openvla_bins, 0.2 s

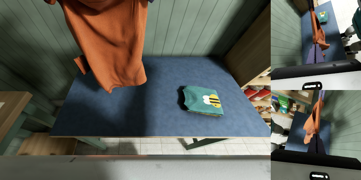R 31 -198 208, -57 28 77, 0 -94 35, 3. L -180 -202 207, 58 29 77, 0 94 -35, 3. Base. Head 0 54. Camera 480, 0 -58 -81

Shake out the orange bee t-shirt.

128 128 128 128 128 128 2 128 128 128 128 128 128 0 128 128 128 128 128
